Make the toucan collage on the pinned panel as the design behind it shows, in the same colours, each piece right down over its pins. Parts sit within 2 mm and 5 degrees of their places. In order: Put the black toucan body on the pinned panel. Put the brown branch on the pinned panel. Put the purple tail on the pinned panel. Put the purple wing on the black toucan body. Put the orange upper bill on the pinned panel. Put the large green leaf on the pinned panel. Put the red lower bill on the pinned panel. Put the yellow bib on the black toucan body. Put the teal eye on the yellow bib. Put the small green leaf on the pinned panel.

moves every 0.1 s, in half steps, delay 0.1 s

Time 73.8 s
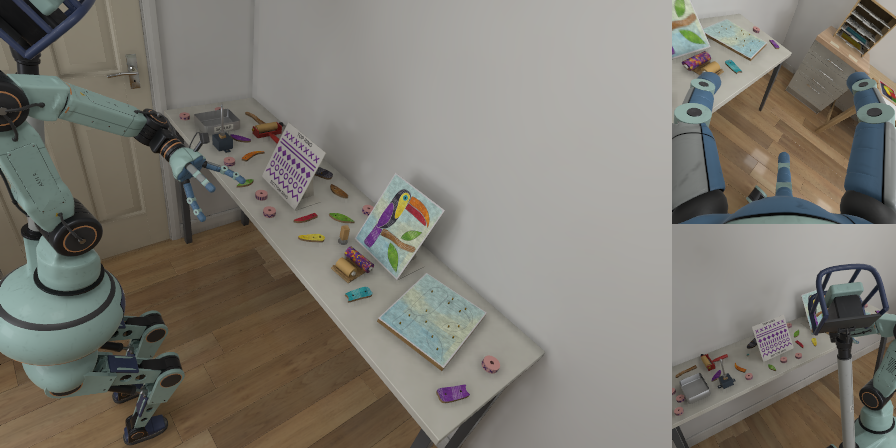C539 R446666472579538451444510418142t500418647i571541647m429541647e347603442

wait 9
R500500500502500501500t500501500i499500500m501500500
R500502500511506502500t500512500i490494500m510494500
R500506500522514501500
R501510505538522502500t500510499i491495499m509495499
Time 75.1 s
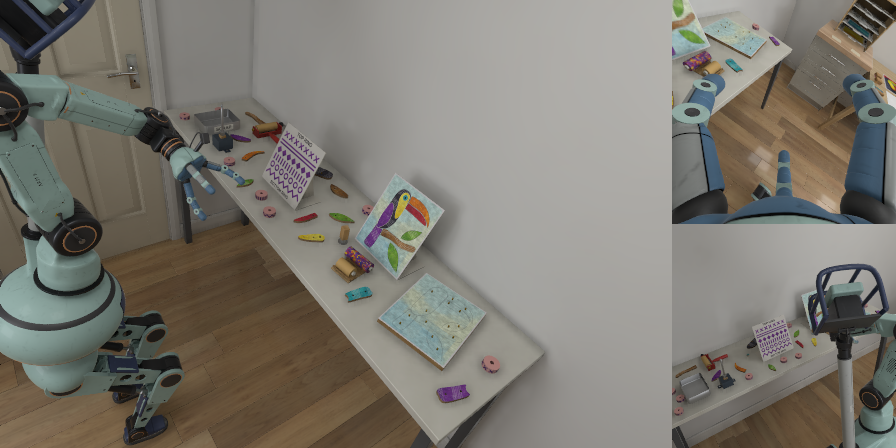C539 R446667472577542451441515420133t500426647i564537647m436537647e347603443

R503514511555530505500t500507499i491495499m509495499
R502514520567536504500t500506500i490495500m510495500
R503514530572540503500t500505500i490494500m510494500
R506514538573542501500t500506500i489494500m511494500
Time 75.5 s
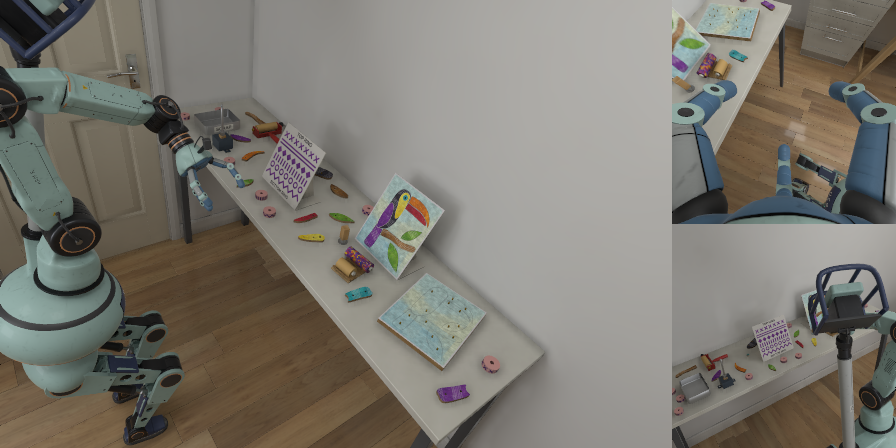C539 R446670476564564458425542449109t500436647i553531647m447531647e345603445

R507512543573544501500t500507500i490494500m510494500
R507510548572544503500t500508500i490494500m510494500
R507512548570546504500t500509500i496497500m504497500
R509514547569548505500t500509500i496498500m504498500
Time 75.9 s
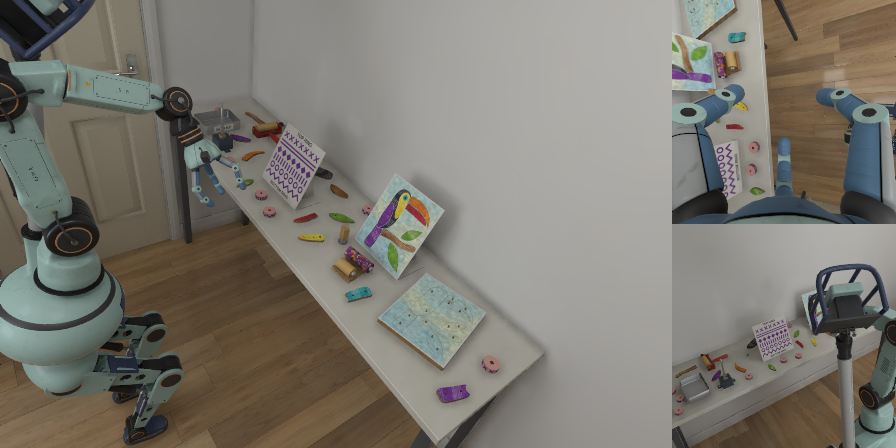C539 R447673486551583480415553505084t500444647i541524647m459524647e344602450

R511514544567548504500t500509500i498499500m502499500
R513514540564550505500t500501500i495497500m505497500
R516512535560550508500t500511499i482489496m518489496
R517510526550544506500t500505499i495497499m505497499
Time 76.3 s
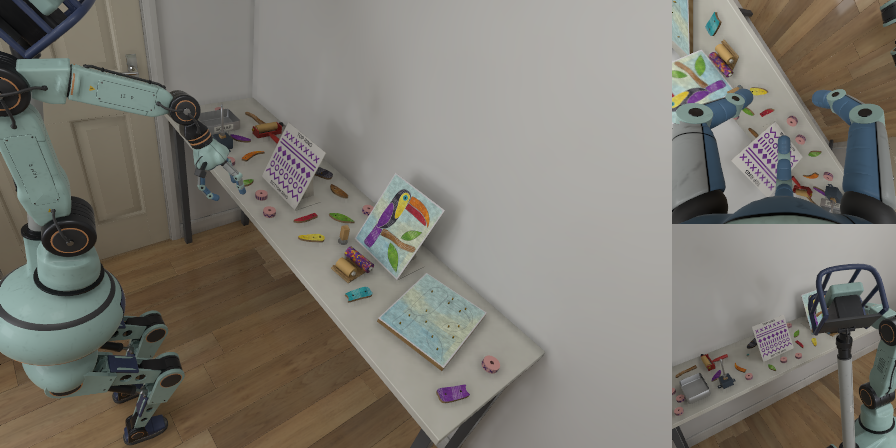C539 R449677496544590505426534558072t500452647i537521647m463521647e345602456

R515508518541536505500t500515497i486492496m514492496
R510504511526524504500t500498501i510506502m490506502
R507502504515514502500m490506502
R503500502507506500500
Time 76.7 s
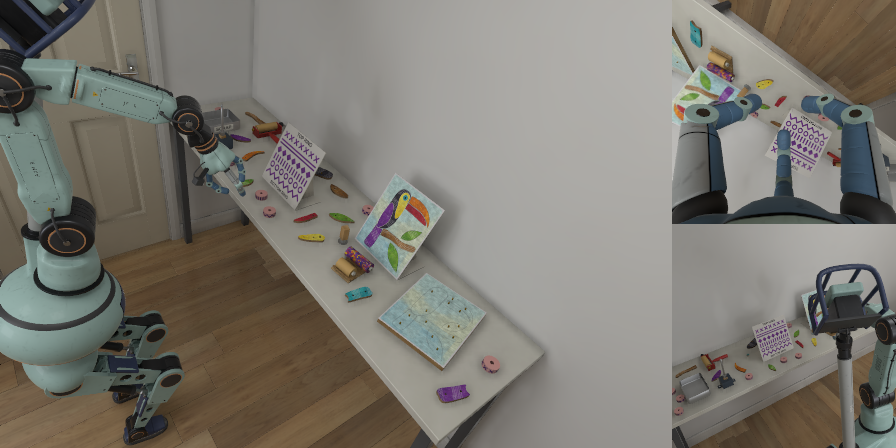C539 R452678500544588518442513580057t500461646i530517646m470517646e346602459

Rt500497500
hold
hold
B503501500
B510504502
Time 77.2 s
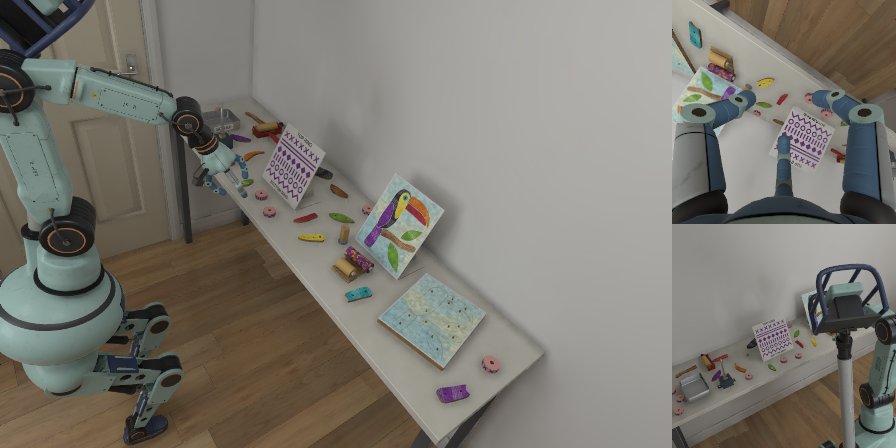C539 R453678500544588519443511582072t500456646i538522647m462522647e346602459

B521509504
B532513505
B541517506
B548520508
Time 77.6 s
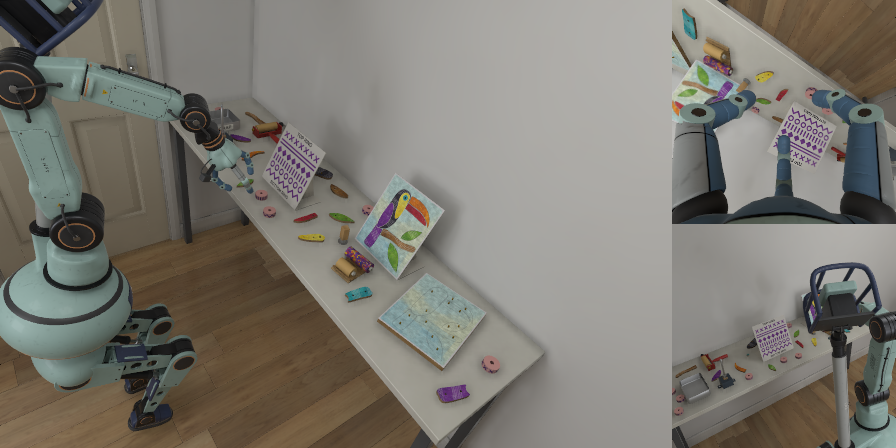C539 R457678508544588519442511581072t500456646i538522647m462522647e351602466

B555523509
B558525509
B560526509
B559525510
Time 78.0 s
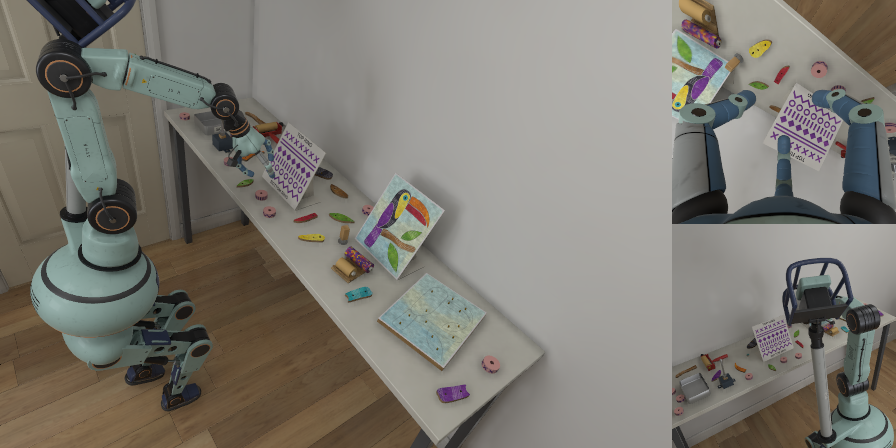C539 R470678531544588520440511579072t500456646i538522647m462522647e365602487

B555523509
B552522509
B545519507
B538516506
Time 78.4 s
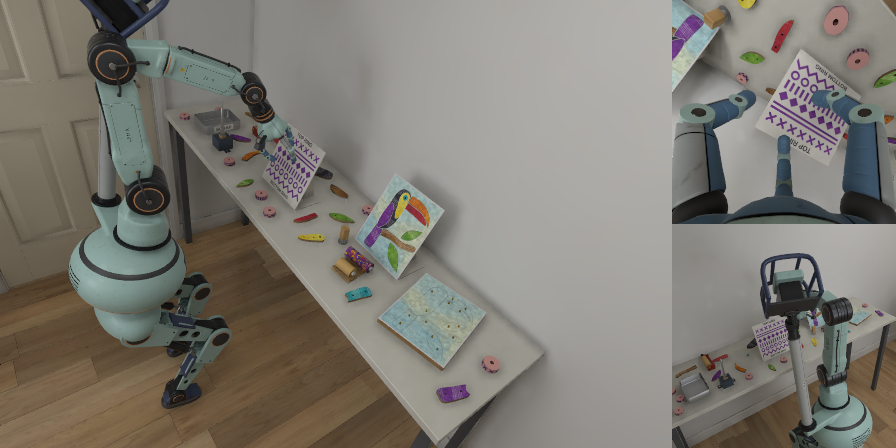C539 R484678557543588521438511578072t500456646i538522647m462522647e379602509

B528511504
B517507503
B506503501
hold
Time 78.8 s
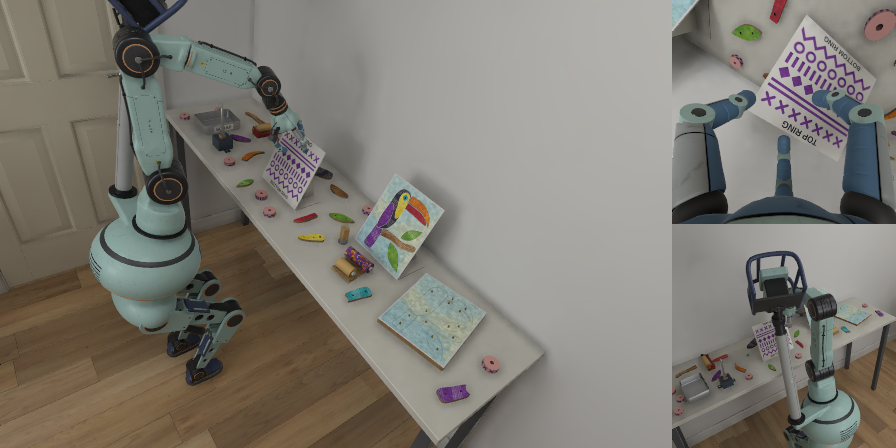C539 R490678570543588522437511577072t500456646i538522647m462522647e387602521

hold
hold
hold
hold
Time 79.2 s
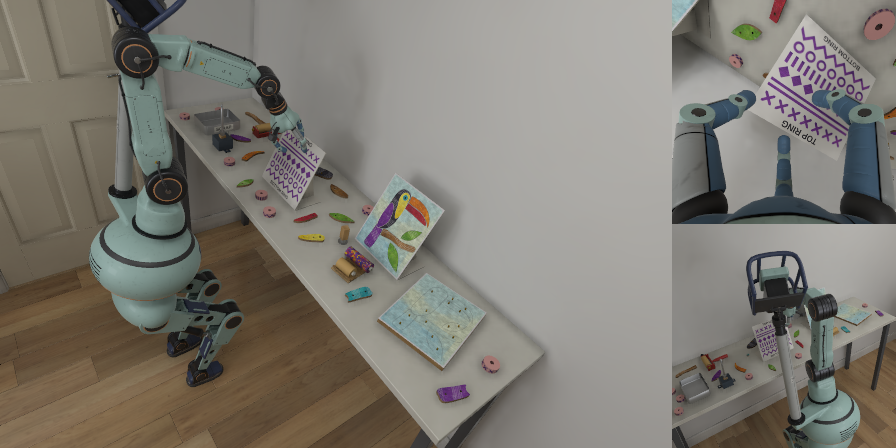C539 R490678570543588522437511577072t500456646i538522647m462522647e387602521

hold
R503494511503506502500
R505486526509512505500
R510476543518526508500
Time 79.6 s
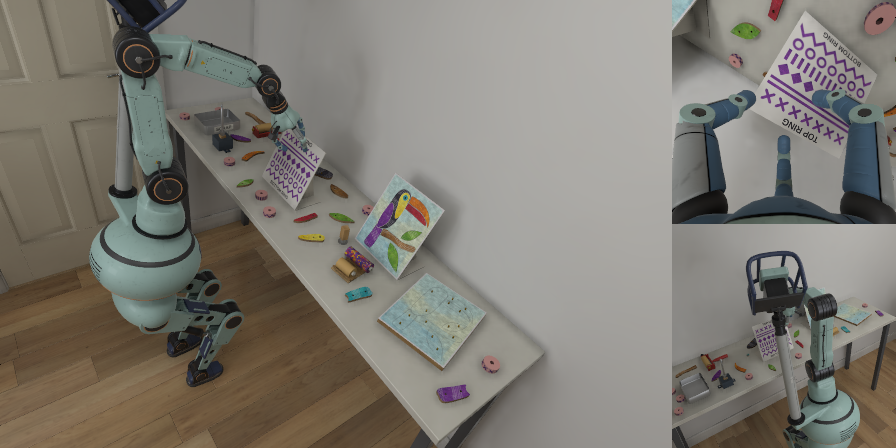C539 R490677572542588522439509579072t500456646i538522647m462522647e387602521

R511472557525540512500
R512470567532554516500
R516472572537564520500
R515480574541570524500
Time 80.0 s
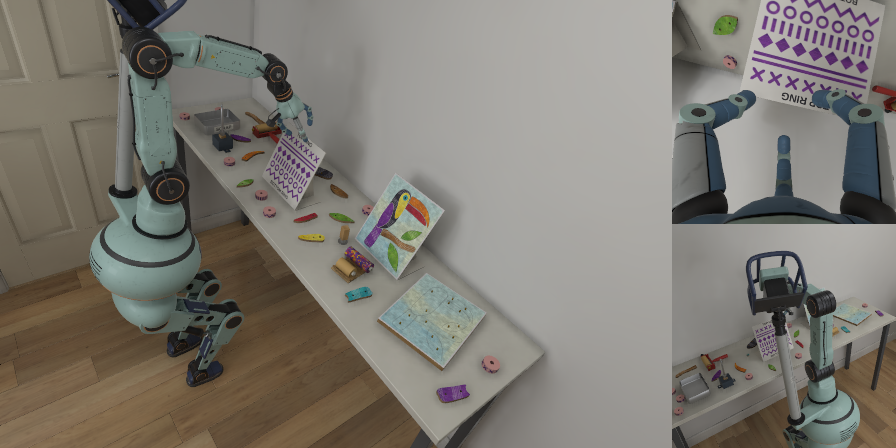C539 R493671585541587526469486594072t500456646i538522647m462522647e393602522

R515486574543572525500
R515490574544576528500
R513496573543578530500
R513500573543580530500
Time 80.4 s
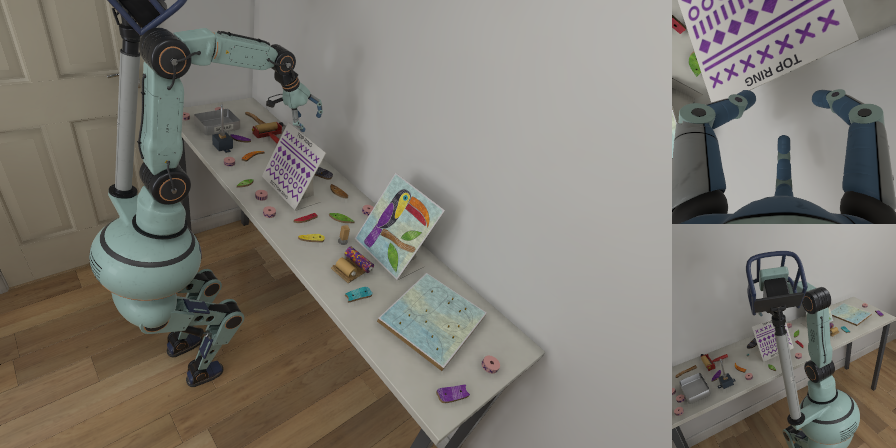C539 R496668601539587531528457586072t500456646i538522647m462522647e403602527

R515502574543580530500
R515504574544580532500
R513508573540578535500
R514516571532576537500
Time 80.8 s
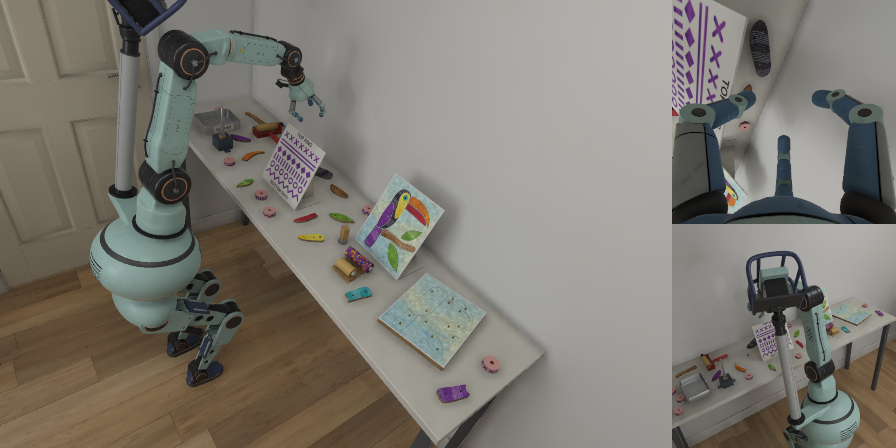C539 R498668618538586535579451537072t500456646i538522647m462522647e412604534

R514522566521572540500
R512530558506564541500
R511538548496556542500
R509542533487548539500
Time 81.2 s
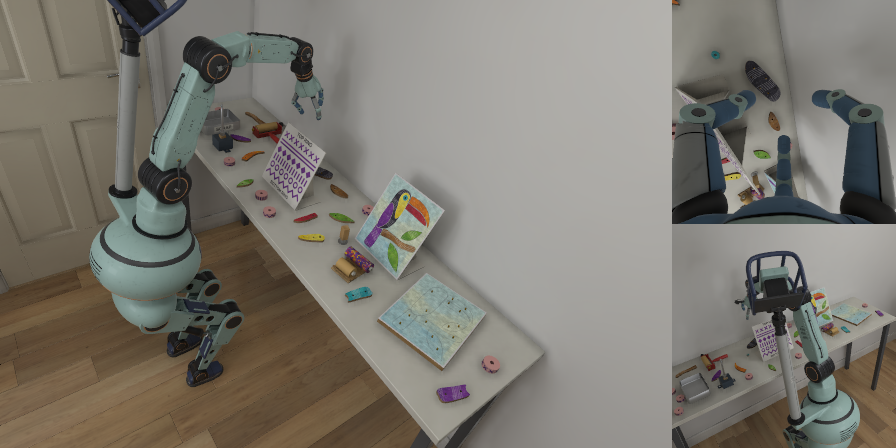C539 R501674631527593526596476487072t500456646i538522647m462522647e424610548

R507542520481538533500
R505534512484526523500
R502524508490518517500
R501514503495510509500
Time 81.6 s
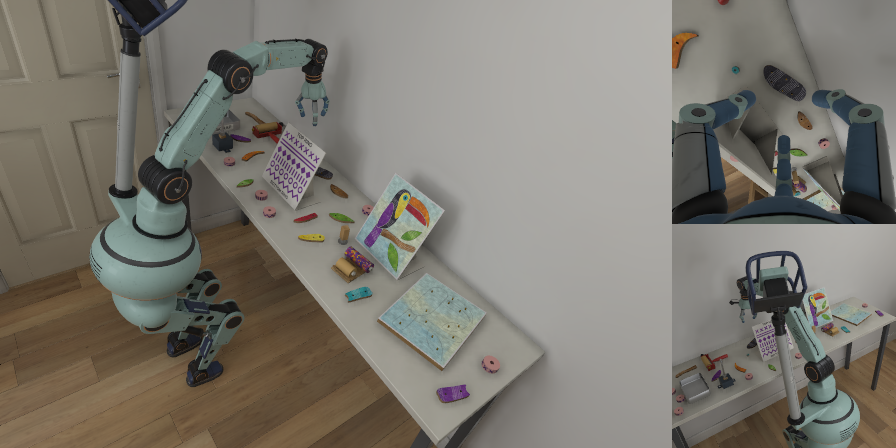C539 R501682635510599510593495463072t500456646i538522647m462522647e437622563

hold
R500500500500500500500
R500498500
hold
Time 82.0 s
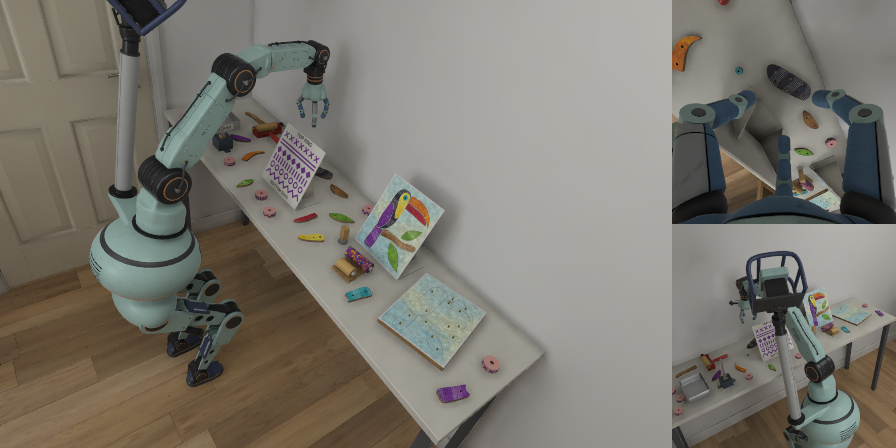C539 R501683635507599508592496461072t500456646i538522647m462522647e439625565

R500498500
R498488499506500494500
R498476499514500488500
R497472498527502474500
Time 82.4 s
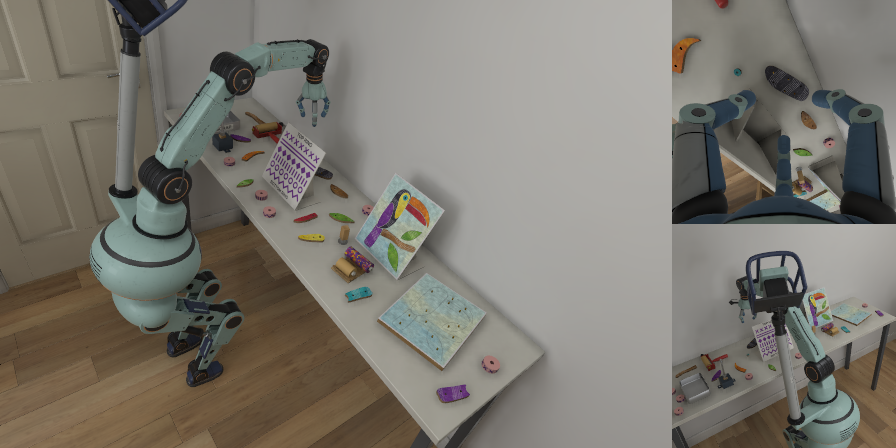C539 R501682635510599511592495461072t500456646i538522647m462522647e438624564

R495484497536502466500
R493530496529502475500
R498576499511504493500
R505596503484504516500
